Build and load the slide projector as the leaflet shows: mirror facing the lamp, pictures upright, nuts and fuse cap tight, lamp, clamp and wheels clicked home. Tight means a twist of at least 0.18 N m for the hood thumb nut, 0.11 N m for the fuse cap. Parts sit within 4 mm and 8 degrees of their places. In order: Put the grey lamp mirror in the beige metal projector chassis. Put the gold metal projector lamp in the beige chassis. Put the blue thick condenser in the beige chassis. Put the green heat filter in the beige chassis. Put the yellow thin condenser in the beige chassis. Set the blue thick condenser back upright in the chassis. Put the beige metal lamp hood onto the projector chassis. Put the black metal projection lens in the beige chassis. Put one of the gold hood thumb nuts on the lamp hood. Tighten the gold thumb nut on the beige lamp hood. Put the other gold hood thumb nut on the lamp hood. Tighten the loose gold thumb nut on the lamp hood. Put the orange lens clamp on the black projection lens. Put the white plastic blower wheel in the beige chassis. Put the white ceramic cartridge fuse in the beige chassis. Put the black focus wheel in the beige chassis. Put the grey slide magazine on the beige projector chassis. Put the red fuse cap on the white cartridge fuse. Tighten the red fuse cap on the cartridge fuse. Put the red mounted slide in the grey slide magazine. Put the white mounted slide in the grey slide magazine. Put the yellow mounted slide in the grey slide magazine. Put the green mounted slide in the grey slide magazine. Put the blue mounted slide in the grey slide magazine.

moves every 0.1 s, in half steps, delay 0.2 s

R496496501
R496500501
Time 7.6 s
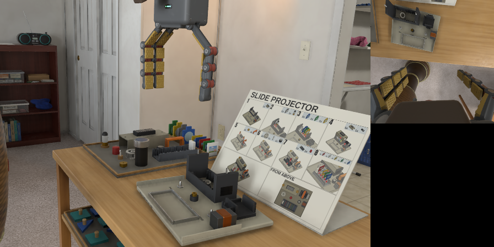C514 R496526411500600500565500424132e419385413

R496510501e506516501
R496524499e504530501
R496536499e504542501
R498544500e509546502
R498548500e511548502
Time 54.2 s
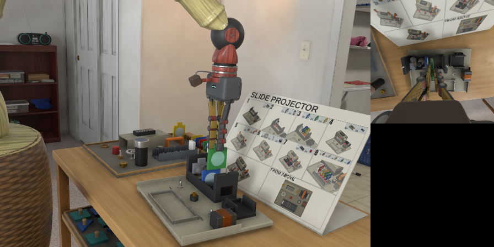C514 R524572476499600500543500410007e444437465

R496496499
hold
hold
hold
R497496503
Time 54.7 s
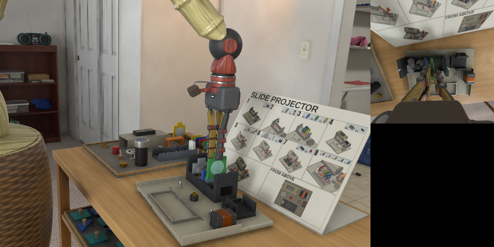C514 R524574476499600500542500409007e445438465

R495494505
hold
hold
hold
R498498499
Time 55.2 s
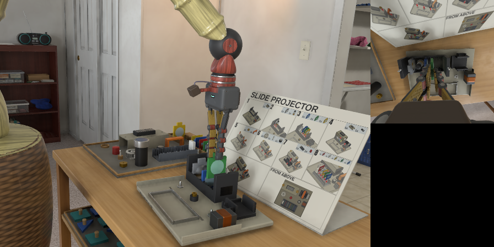C514 R524574477499600500542500409007e445437465

R496500499502498500500
R496502499
R496504499
R496506499
R498508499
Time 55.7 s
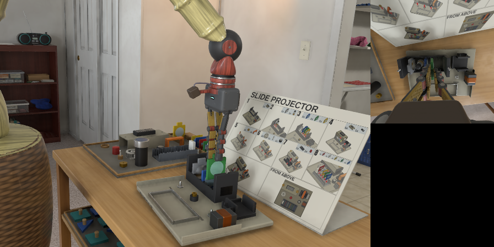C514 R524576477499600501543501410007e445438465

R498508499
R496506501
R496506501
R496508501
R498508500
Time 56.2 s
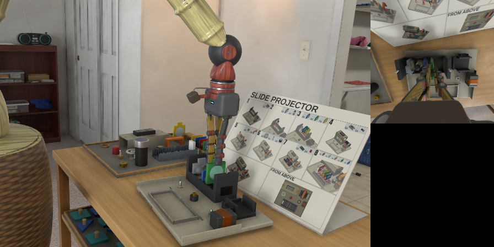C514 R524579477499600500543501410007e446439465

R498508500
R496508501
R496508499
R496508499
R496506501
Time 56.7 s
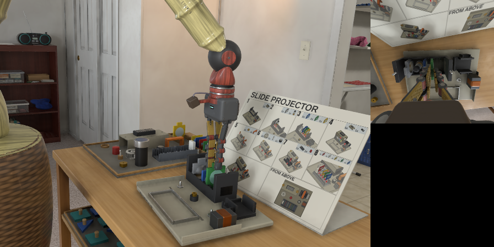C514 R524582477499600500543501410007e448441465

R496506501
R498508500
R498508500
R498508500
R496506501
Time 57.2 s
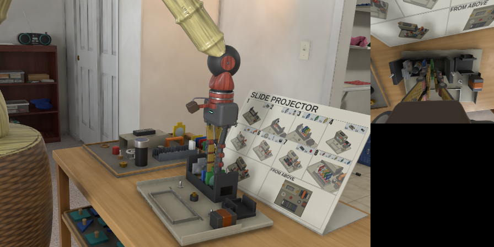C514 R524585477499600500543501410007e449443465

R496496501
hold
hold
hold
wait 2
R496496499502500500510
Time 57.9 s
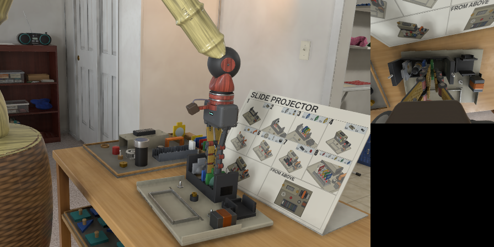C514 R524585477499600500543500410007e449443465

R496496499502500500505
hold
hold
R498496500
R498476500
R496450501500498498505
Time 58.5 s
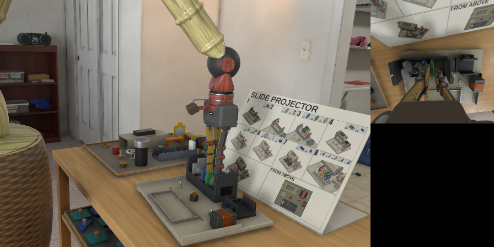C514 R524585477500600501542501409012e449443465

R494428520
R486422544
R482446580
R476482608502498500500
R474504623502496500500
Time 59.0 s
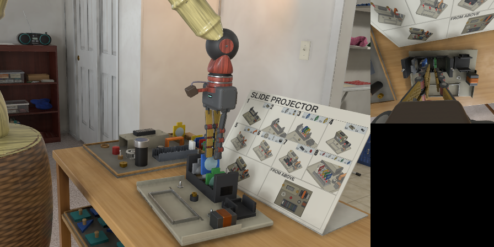C514 R522572481501600501543501410015e442436466

R474506625501496498500
R474504623503496497500
R471502622
R472502624503496497500
R472506624503496497500
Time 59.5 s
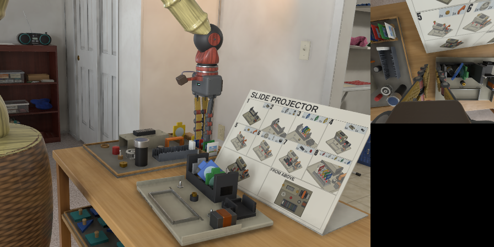C514 R516572516502600502546500411017e438437484

R472506624505496497500
R474504623505496497500
R474502623503496497500
R474504623503496497500
R474506623505496497500
